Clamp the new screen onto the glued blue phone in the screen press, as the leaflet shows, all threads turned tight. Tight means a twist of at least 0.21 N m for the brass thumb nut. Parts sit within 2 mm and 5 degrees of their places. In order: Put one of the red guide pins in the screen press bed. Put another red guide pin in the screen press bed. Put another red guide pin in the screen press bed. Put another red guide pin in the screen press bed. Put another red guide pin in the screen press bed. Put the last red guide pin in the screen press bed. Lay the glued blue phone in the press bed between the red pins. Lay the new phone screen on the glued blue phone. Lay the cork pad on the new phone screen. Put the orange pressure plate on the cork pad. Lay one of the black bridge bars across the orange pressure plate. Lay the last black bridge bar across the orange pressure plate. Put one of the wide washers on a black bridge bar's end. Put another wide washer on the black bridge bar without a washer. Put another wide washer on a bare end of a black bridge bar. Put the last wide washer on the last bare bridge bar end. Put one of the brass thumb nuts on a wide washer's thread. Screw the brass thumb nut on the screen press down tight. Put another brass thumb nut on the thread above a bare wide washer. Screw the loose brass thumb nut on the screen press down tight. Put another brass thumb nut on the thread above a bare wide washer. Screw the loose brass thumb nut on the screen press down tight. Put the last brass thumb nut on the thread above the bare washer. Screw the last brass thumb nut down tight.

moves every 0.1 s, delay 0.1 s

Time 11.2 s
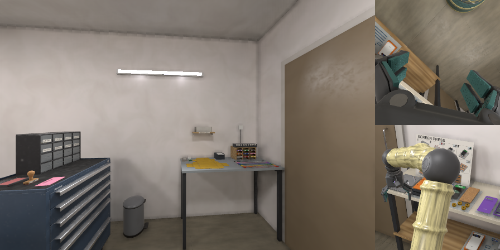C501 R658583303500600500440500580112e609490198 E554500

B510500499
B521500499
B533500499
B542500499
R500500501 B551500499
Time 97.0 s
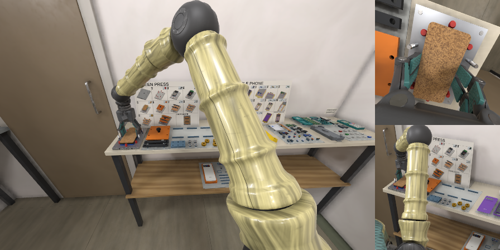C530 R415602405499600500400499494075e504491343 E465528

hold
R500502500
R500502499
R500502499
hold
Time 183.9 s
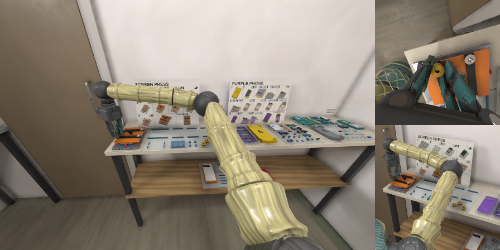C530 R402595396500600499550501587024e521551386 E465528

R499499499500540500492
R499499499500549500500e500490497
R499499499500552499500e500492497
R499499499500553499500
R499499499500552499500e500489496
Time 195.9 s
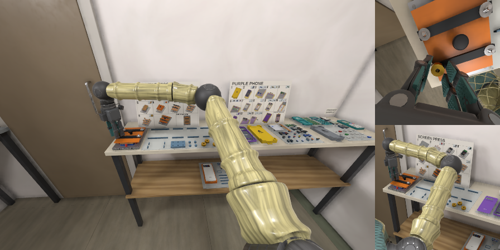C530 R402595396499600499589500454032e522543383 E465528

R500500499500454500500
R500500500500466500500e500509503
R500499500499480500485
R500500500499494500500
R500500500500506500500
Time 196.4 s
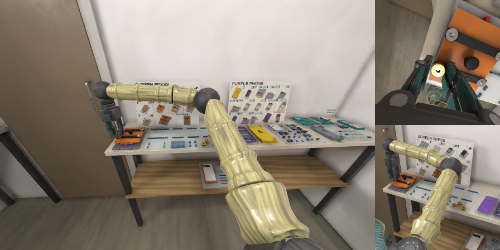C530 R402595396500600499599501514027e522547384 E465528

R499500498500517500500
R499500498500529500500e501495498
R499500498500542500492
R499500498500550500500e501490497
R499500499501553500500e500490497
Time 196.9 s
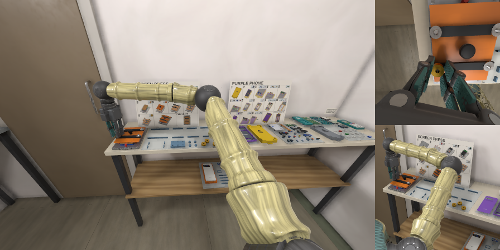C530 R402595396499600499593500464023e522544383 E465528

R499500499501553500500
R499500499500554500500e499487495
R499500499500553499500e499489495
R499500499500553499500
R499500499500553499500e498487494
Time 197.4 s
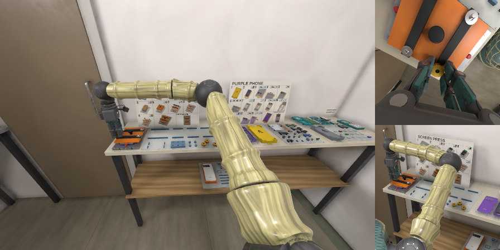C530 R402595396499600499522499402023e522538381 E465528

R499500499500553499500
R499500499500553499500e498486493
R499500499500553499500e498487493
R499499499500553499500e497487493
R499499499500553499500
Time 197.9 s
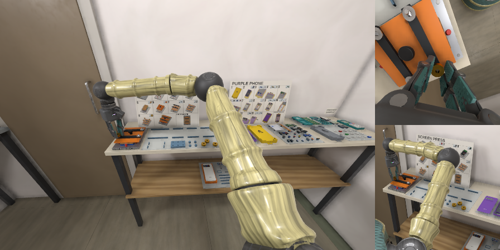C530 R402595396499600499430499429023e521531378 E465528

R499499499500553499500e496484491
R499499499501552499500
R500499499500553499500e495483490
R500499499500553499500
R500499499500552499500e493483488
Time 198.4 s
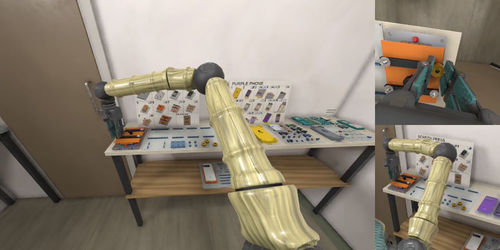C530 R402596396499600499402499520023e520522373 E465528

R500499499500553499500e493484488
R500499499500553499500
R500499499500553499500e491482486
R500499499500543499500
R500499499500522499500
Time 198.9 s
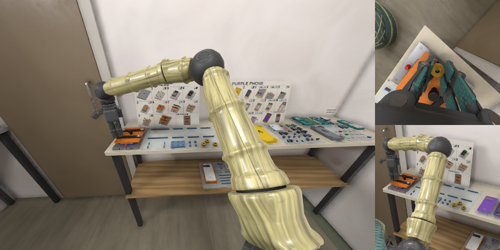C530 R402596396499600499461500592023e516513366 E465528

hold
hold
R500499499499500500510
hold
hold
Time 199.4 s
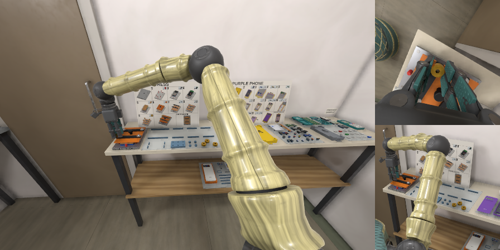C530 R402596396499600499472501596033e515510364 E465528

hold
R500499500
R500494500
R501488500500499500500
R508482499500497500500e510495499
R518478499501494500500e520493500
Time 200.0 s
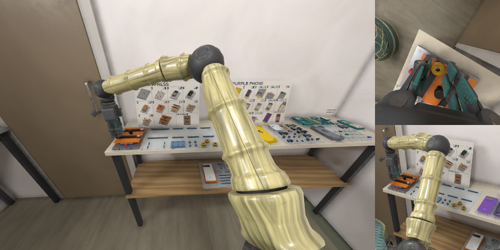C530 R402593396499600498472501596034e516510364 E465528

R531482499500489500500e533494502
R541491497500485500500e542497505
R546499497500483500500e548500506
R549503497500482499500e550503506
R550505497499482499500e550507506
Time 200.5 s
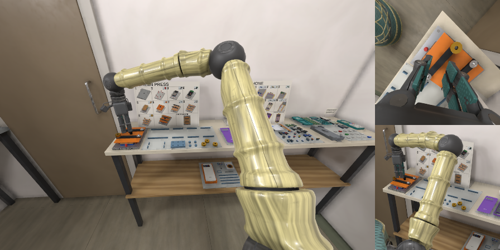C530 R419587395499600499452500588034e535507365 E465528

R550506497499481499500e551509504
R550507497500481499500e551511503
R549506497500482500500e550512502
R549506496499482500500e550514500
R549506497499482499500e550517499
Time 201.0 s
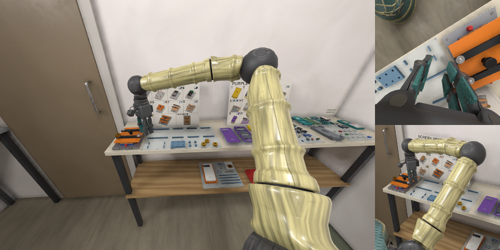C530 R446590393499600500425500566034e563512367 E465528

R549507497500482499500e549519498
R549507497500482499500e550521496
R549506497500482499500e549523494
R549506497500482499500e549525492
R550507497500482499500e549528490
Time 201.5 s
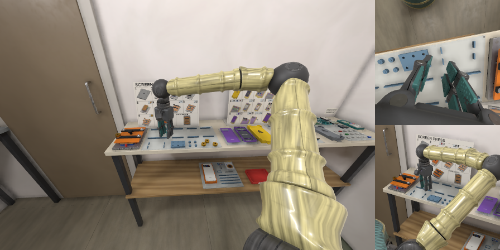C530 R473593392499600500407499537033e590523365 E465528

R550507497499482499500e548531489
R550506497499482499500e547533487
R549506497500482499500e545536486
R549506497500482499500
R549507497500482499500
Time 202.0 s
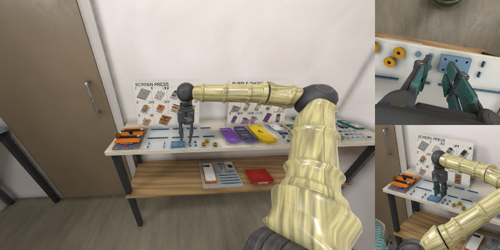C530 R500596390499600500400499504034e617541359 E465528

R549506497500482500500
R549506497500482500500
R548506498500483499500
R544506498500484498500
R533504498500487499500
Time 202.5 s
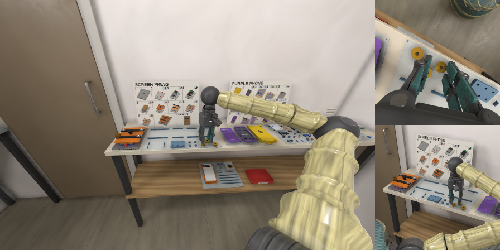C530 R527600389498600501404498470034e638568348 E465528

R523503498500491499500
R511501499
hold
R500499500500500499500
hold
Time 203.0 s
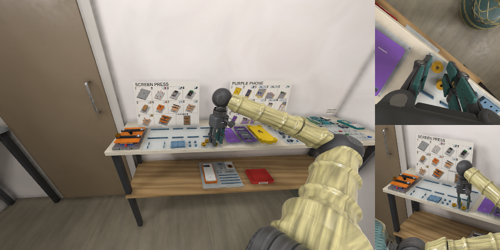C530 R538601388499600501410499457034e644581343 E465528

hold
R499501499
R499503499
R499507500
R500509500
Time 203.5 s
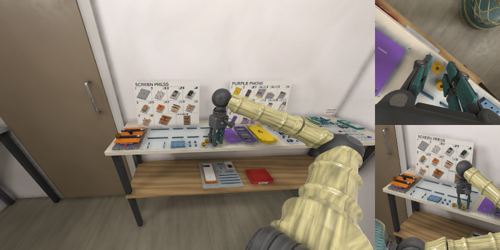C530 R538602388499600501410500457034e644581343 E465528

R500508499
R500505499
hold
hold
R499500500500500500484
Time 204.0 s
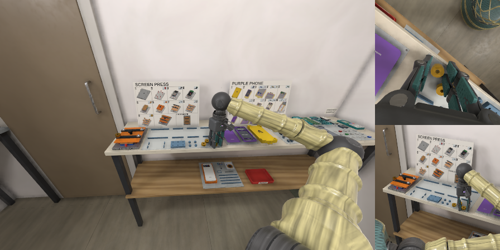C530 R538606388499600501410499457034e644583343 E465528

hold
hold
R500499499
hold
hold
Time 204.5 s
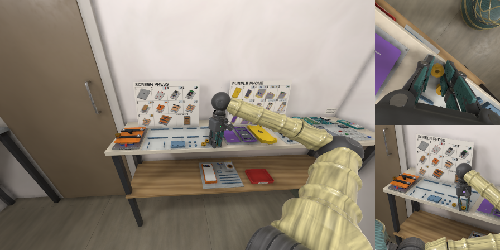C530 R538606388499600501410499457025e644583343 E465528

R499499500500500500490
hold
hold
R499499499
hold
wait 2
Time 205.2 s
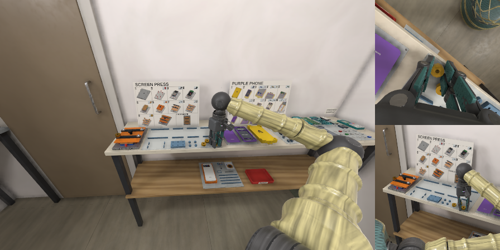C530 R538606388499600500410499457025e644582343 E465528

R499493500
R498486500500499500500
R491478502500497500500
R482475504500494500500e487470512
R469479507500490500500e480460517
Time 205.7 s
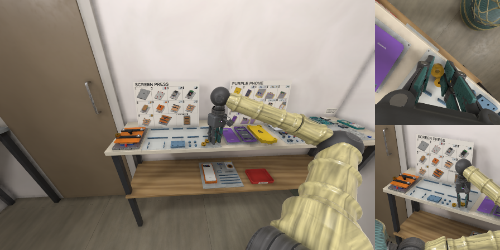C530 R535599389499600500411499455025e643578344 E465528

R457487510500486500500e470452522
R450492512501484500500e465450523
R447496513501482500500e461453523
R447497513500482501500e458460523
R447497513500482501500
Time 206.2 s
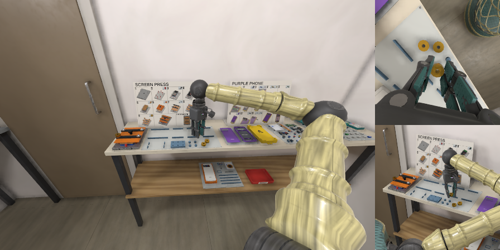C530 R511594395500600500427500431025e626553356 E465528

R446497513501482501500
R446497513501482501500
R446497513501482501500
R446497514501482501500e451482518
R447497513500482501500e451488518
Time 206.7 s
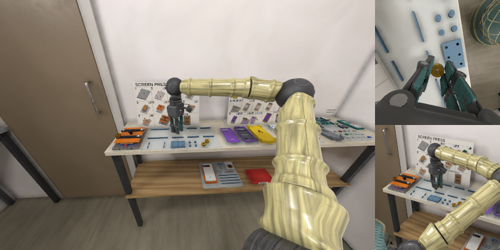C530 R482592402500600500454500411025e600535367 E465528

R447497513500482501500e450490516
R447497514501482501500e449490513
R446497513501482501500e448493512
R447497513501482500500e448496511
R447497514501482501500e447498510
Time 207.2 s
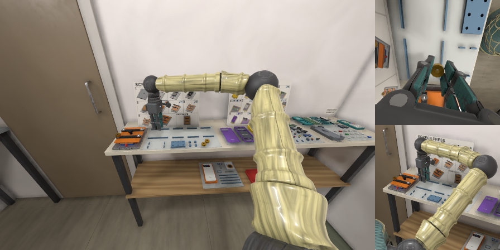C530 R453591409499600499486499401025e572529375 E465528

R450499513501483501500e451501508
R455501512501484501500
R468503509501489500500
R480502506501493500500
R492500503
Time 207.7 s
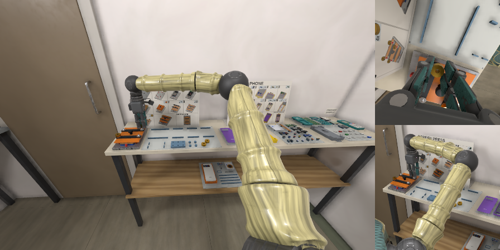C530 R430592415500600500513500401025e546530379 E465528

R498500501500499501500
hold
hold
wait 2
R501500499
R501500499
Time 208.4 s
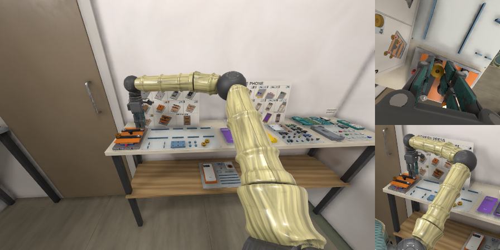C530 R429592416499600500515500401025e544530380 E465528

hold
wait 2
R500501500
R501502500
R501503499
R500502499
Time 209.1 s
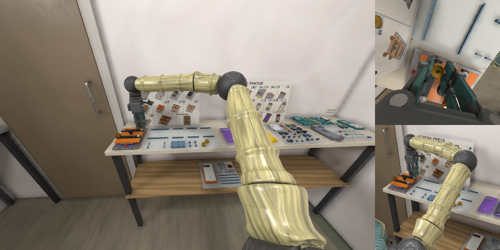C530 R429593415499600500515500401025e544530380 E465528

R499502499
R499502500
hold
R500501500
R500501499
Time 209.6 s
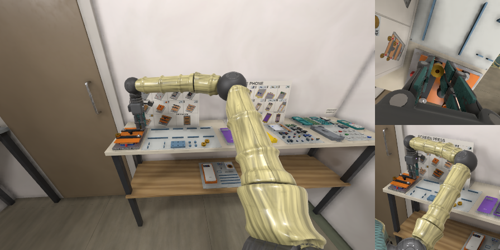C530 R429594415499600500515500401025e544531380 E465528

R500502499
hold
hold
R500500499500522500500e499496498
R500500499500544500500e497491496
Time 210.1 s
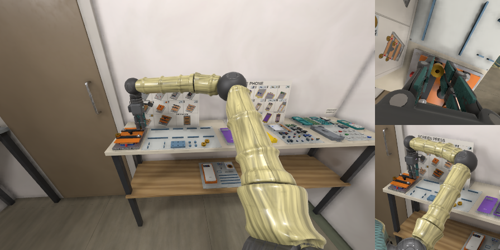C530 R429595415499600500515500401025e545531380 E465528

R500500499500552499500
R500500500500553499500e496486493
R500500500500553500500
R500500500500553500500e495486492
R500500500500553499500
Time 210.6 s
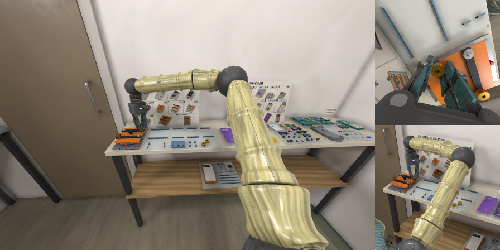C530 R429595415499600500431499428025e543524377 E465528

R500500500500553500500e494485491
R500500500500552500500
R501500500499552500500e493484490
R501500500500553500500e493484489
R501500500500553500500
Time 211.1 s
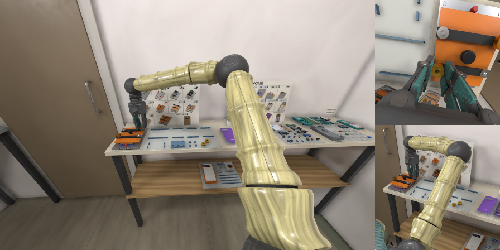C530 R429595415499600500402499518025e539515371 E465528

R501500500500553500500e490482487
R501500500500553499500
R501499500500553500500e488481486
R501499500500550500500
R502499500499531499500
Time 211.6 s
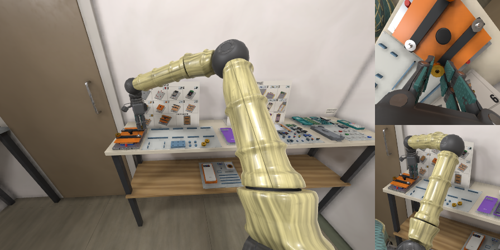C530 R429595415498600500461499592025e534506364 E465528

R501499500500511499500
hold
hold
R500499500500500500500
hold
